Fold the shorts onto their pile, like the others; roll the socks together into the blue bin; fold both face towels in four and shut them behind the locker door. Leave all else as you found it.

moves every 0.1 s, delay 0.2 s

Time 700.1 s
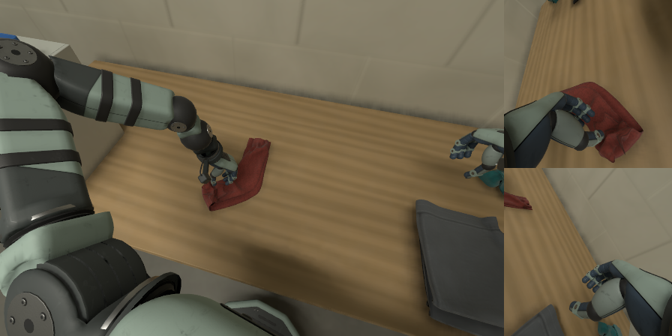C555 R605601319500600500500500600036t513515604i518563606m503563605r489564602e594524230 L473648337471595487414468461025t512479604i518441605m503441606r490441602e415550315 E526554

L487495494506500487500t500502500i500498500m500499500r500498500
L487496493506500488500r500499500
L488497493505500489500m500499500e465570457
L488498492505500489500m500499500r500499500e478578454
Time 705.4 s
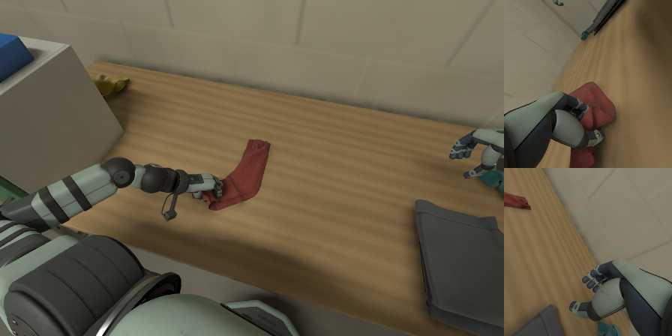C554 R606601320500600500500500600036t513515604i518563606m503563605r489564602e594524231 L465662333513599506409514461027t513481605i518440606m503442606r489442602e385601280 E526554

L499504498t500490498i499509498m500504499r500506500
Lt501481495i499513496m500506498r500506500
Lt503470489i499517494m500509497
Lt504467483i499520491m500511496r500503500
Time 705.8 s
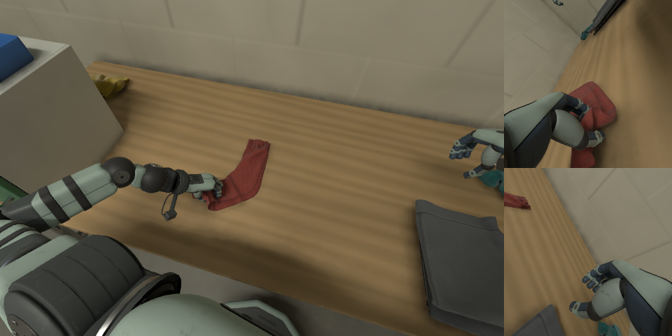C554 R606601320500600500500500600036t513515604i518563606m503563605r489564602e594524231 L465662333513599506409514461024t513480605i518444606m504443606r489445602e385600280 E526554

Li499518492r500502500
Lt500501501i501502500m500500501r500501500
Lt502491497i501508498m500503500r500502500
Lt502484492i498513495m500506498r500503500
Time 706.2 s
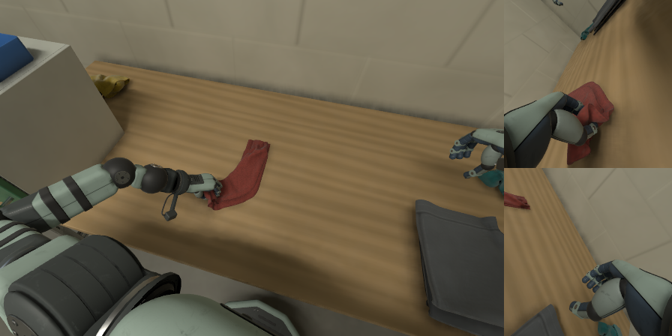C554 R606601320500600500500500600036t513515604i518563606m503563605r489564602e594524231 L465662332513599506409514461002t513464601i516450604m504449604r489450602e385601280 E526554

Lt503478488i498516493m500508497
Lt499502501i499500500m500499500r500500499
Lt501492497i500506498m500502499r500500499
Lt501497500i502503499m500501500
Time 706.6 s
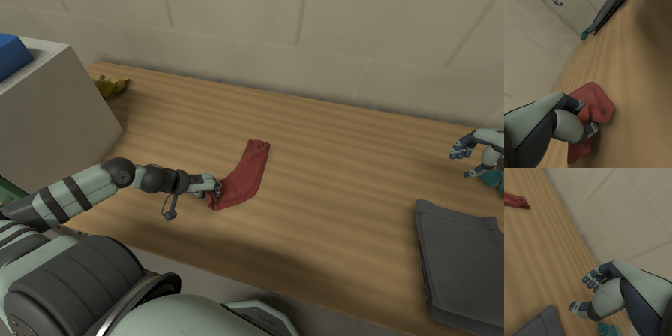C554 R606601320500600500500500600036t513515604i518563606m503563605r489564602e594524231 L465662333513599506409514461002t513465602i517450604m504449604r489452603e385601280 E526554

Lt503483493i501511496m500505499r500501500
Lt504472484i500518492m500509497
Lt504471482i499519491m500510496
Lt500496499i499503499m500501500
Lt501483492i497511496m501505498
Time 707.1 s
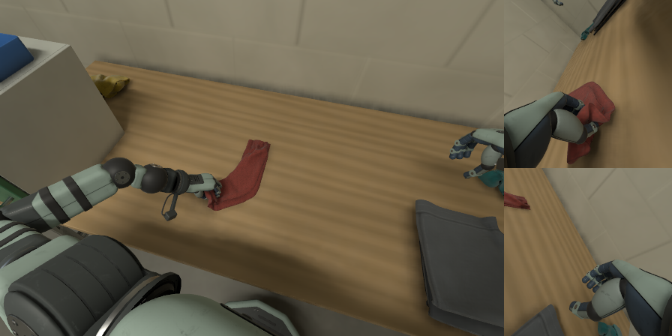C554 R606601320500600500500500600036t513515604i518563606m503563605r489564602e594524231 L465662333513599506409514461002t514464602i518450605m503449604r489452602e385601280 E526554

Lt503471483i497518492m501509496r500501500
Lt504471482i498520491m501510496
Lt499503501i498500500m500499500r501500500
Lt499489496i497507498m500503499r500501500
Lt502478488i498515494m500507497
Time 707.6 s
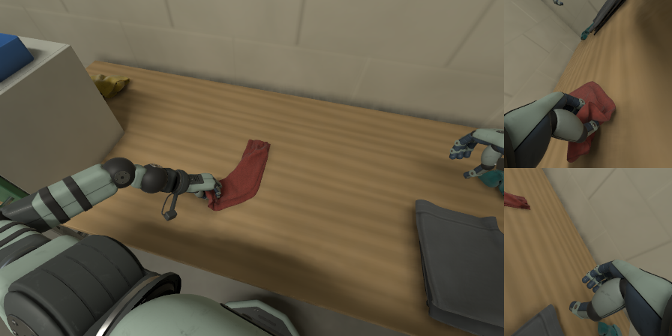C554 R606601320500600500500500600036t513515604i518563606m503563605r489564602e594524231 L465662333513599506409514461001t515464602i520450605m504449604r489453602e385601280 E526554

Lt504472484i499519492m500509497
hold
Li497518492
Lt502471483m500510496
Lt503470481i494518492r500501500
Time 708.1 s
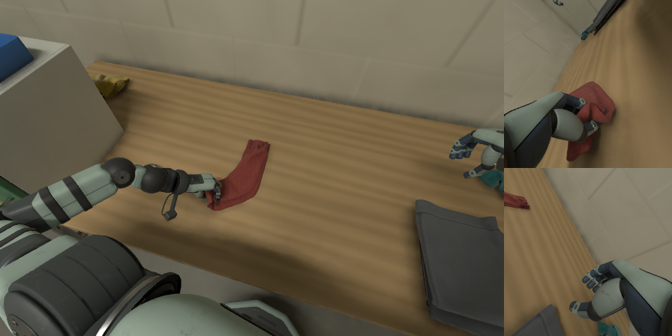C554 R606601320500600500500500600036t513515604i518563606m503563605r489564602e594524231 L465662333513599506409514461001t516464603i524451605m504449605r489453602e385601280 E526554

L499503498t506470481i501521491m501510496
hold
hold
Lt505469480r500501500
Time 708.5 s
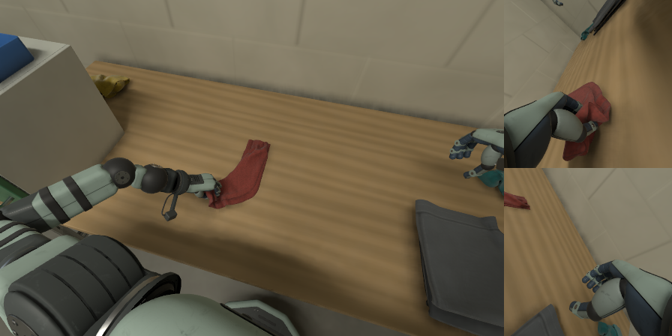C554 R606601320500600500500500600036t513515604i518563606m503563605r489564602e594524231 L465662333513599506409514461000t513463603i516450605m504451604r489454602e385601280 E526554

Li500521490
hold
Lm500510495
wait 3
Lm501510496e499491506
Le497478512
Le497472515
Le499471516
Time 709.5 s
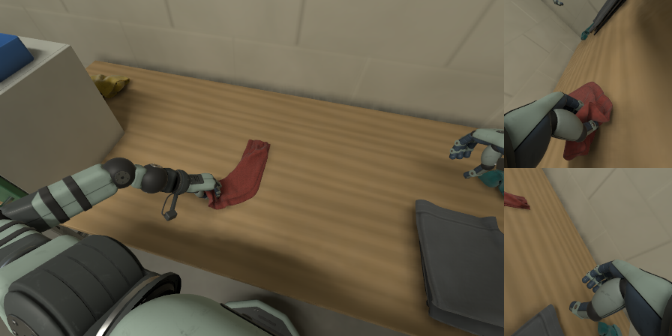C554 R606601320500600500500500600036t513515604i518563606m503563605r489564602e594524231 L465662333513599506409514461000t514463603i517450605m503451604r489454602e384599281 E526554

Le501472516
Le503474516
L499500498498500503500
L499498498497500506500
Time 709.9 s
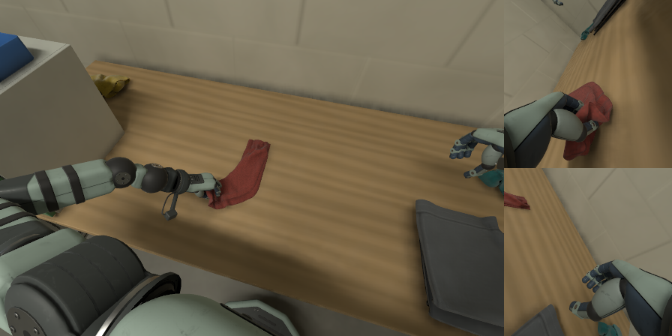C554 R606601320500600500500500600036t513515604i518563606m503563605r489564602e594524231 L465662333513599506409514461000t514463603i517450605m504451604r489454602e384587287 E526554

L500495498496500508500r500501500
L502491499495500510500
L504490499495500512500
L505491500494500513500
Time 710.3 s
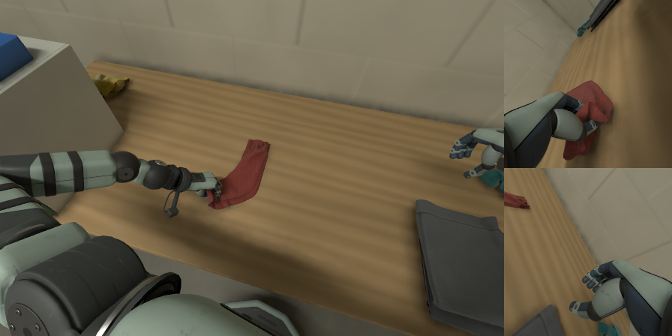C555 R606601320500600500500500600036t513515604i518563606m503563605r489564602e594524231 L465661332506600503408506460000t514463603i517450605m504451605r489454603e387576295 E526554

L505492500494499513500
L506493501494498513500
L507494502494498514500
L508495503494498514500
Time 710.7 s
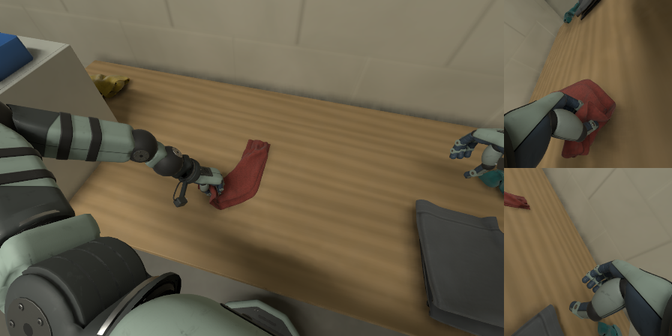C555 R606601320500600500500500600036t513515604i518563606m503563605r489564602e594524231 L466658333487599494409486460000t514463603i517450605m504451605r489455603e400560307 E526554

L509496502494498513500
L508497502494498513500
L507499502494498513500i499522490
L507500503493498513500
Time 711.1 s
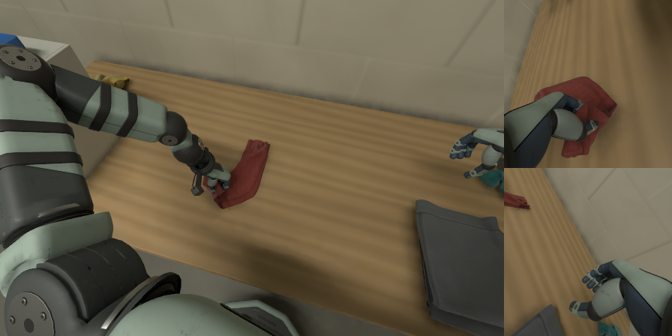C555 R606601320500600500500500600036t513515604i518563606m503563605r489564602e594524230 L469656334468593484416464460000t514463603i517450605m504451605r489455603e418550317 E526554

L508501503493498513500
L508502503493499513500
L507503503493499513500
L507504503494498513500t505469480
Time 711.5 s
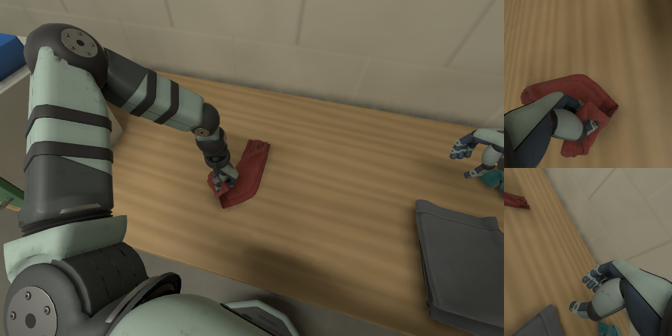C555 R606601319500600500500500600036t513515604i518563606m503563605r489564602e594524230 L472655335451583474426444462000t514463603i517450605m504451605r489455603e436547322 E526554

L507504502495498512500
L506504501495499510500
L504503501496499508500
L502503501497499506500
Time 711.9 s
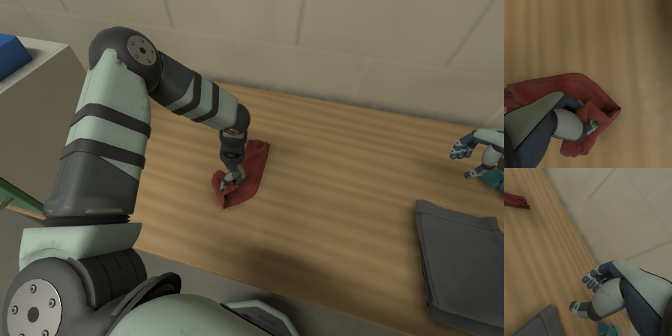C555 R605601319500600500500500600036t513515604i518563606m503563605r489564602e594524230 L474657336436569466439428467000t514463603i517450605m504451605r489455603e453550324 E526554

hold
hold
hold
hold
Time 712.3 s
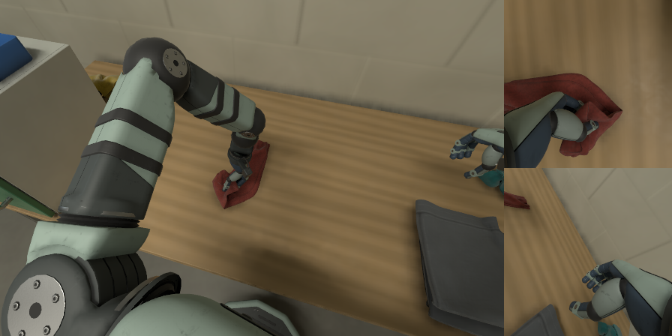C555 R605601319500600500500500600036t513515604i518563606m503563605r489564602e594524230 L476658336431561461447421470000t514463603i517450605m504451605r489455603e461553324 E526554

L502499500499500501500
L504499501499500502500t504471483i499520491
L504500501499500502500t503477488i499516493m500507497
L503500501t502479489i499515494m500506497
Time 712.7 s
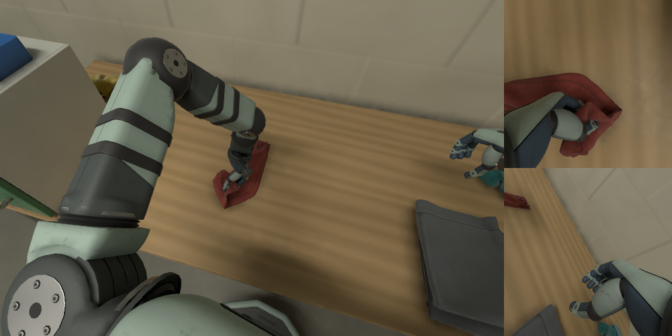C555 R605601319500600500500500600036t513515604i518563606m503563605r489564602e594524230 L476658337431561461447421470000t514463603i517450605m504451605r489455603e462553324 E526554

L501499500499500501500t501485493i499512496m500505498r500499500
L500498499t500498499i501506499m500502500r500497500
L501497500t499510501i501498500m500496500r500493500
L502497500t499507501i500501499m501500500r500496500
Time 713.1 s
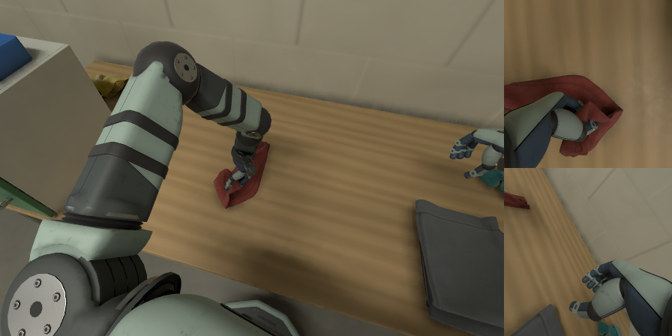C555 R605601319500600500500500600036t513515604i518563606m503563605r489564602e594524230 L477658337429559460449419471000t513463603i517450605m503451605r489455603e464554324 E526554

L504498501t499510501i500497499m501496500r500495500
L507498502t500505501i500499500m500499501r500498500
L511498504t500505500i500496500m500496500r500495500
L513498506t500501500i500498500m500498500r500498500
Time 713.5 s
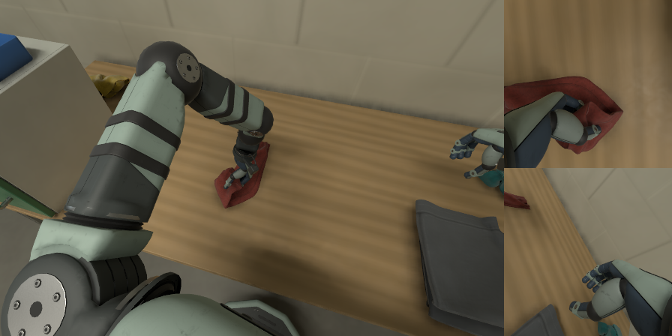C555 R605601319500600500500500600036t513515604i518563606m503563605r489564602e594524230 L479657338429559460449419471009t512471604i518450605m504449605r489449603e466554324 E526554

L513497505501500499500t500503500i500496500m500496500r500496500
L511495504502500497500t500501500i500499500m500499500r500499500
L508488503505500492500t500503500i500497500m500497500r500497500
L505482502507500488500t500501500i500499500m500499500r500499500e471484502
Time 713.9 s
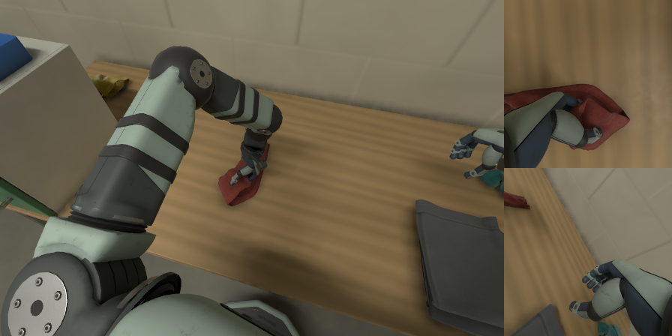C555 R605601319500600500500500600036t513515604i518563606m503563605r489564602e594524230 L484656340430559460449419471017t512475605i518446605m504446605r489446603e470555323 E526554

L503481501508500486500t500504500i500496500m500497500r500496500
L500484500508500486500t500502500i500499500m500499500r500499500
L499487499508499486500t500503500i500497500m500497500r500497499
L498490498508498487500i500499500m500499500r500499499
